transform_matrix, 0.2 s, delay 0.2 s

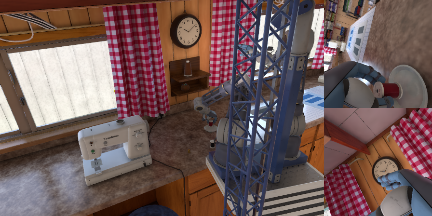R 618 -94 584, 9 99 9, 91 -11 41, 81, tips 13 -10 103, 18 89 104, 3 90 105, -11 90 102. L 722 26 65, 34 0 -94, 0 100 0, 26, tips 12 -20 104, 20 -58 105, 5 -58 105, -8 -36 47. Camera -547 540 833, 90 -12 -42, -17 -98 -8
right matrix: -0.414 0.906 0.085 0.618 -0.043 -0.113 0.993 -0.094 0.909 0.407 0.086 0.584; gripper: 0.081; thumb: 0.013 -0.010 0.103; index: 0.018 0.089 0.104; middle: 0.003 0.090 0.105; ring: -0.011 0.090 0.102
left matrix: -0.942 -0.004 0.336 0.722 -0.005 1.000 -0.003 0.026 -0.336 -0.004 -0.942 0.065; gripper: 0.026; thumb: 0.012 -0.020 0.104; index: 0.020 -0.058 0.105; middle: 0.005 -0.058 0.105; ring: -0.008 -0.036 0.047

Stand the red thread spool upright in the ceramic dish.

right matrix: -0.414 0.906 0.085 0.618 -0.043 -0.113 0.993 -0.094 0.909 0.408 0.086 0.584
left matrix: -0.942 -0.003 0.336 0.720 -0.005 1.000 -0.003 0.024 -0.336 -0.004 -0.942 0.056; gripper: 0.011; thumb: 0.014 -0.031 0.102; index: 0.019 -0.052 0.104; middle: 0.005 -0.052 0.103
